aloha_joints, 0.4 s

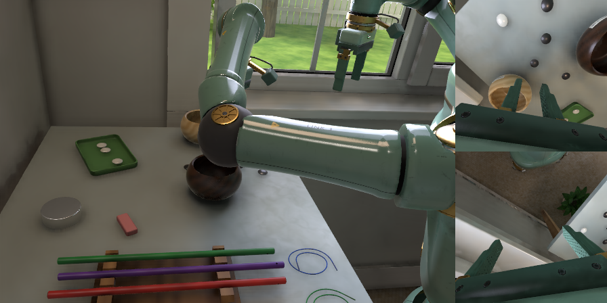R joints 147 42 -97 121 -96 112 -139, 449 -153 175, 0 0 -100, 0 100 0, 110. L joints 104 21 -64 88 127 -140 115, 632 107 93, 15 1 -99, -1 100 1, 34. Torso joints 106. Camera 177 749 437, 49 -73 -48, -80 -59 8
[1.821, 0.372, -1.114, 1.535, 2.212, -2.447, 2.004, 0.31, 2.562, 0.729, -1.685, 2.104, -1.672, 1.953, -2.422, 1.00, 0.106]

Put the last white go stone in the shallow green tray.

[1.833, 0.270, -1.231, 1.627, 2.335, -2.392, 2.224, 0.31, 2.560, 0.729, -1.686, 2.104, -1.673, 1.950, -2.421, 1.00, 0.107]
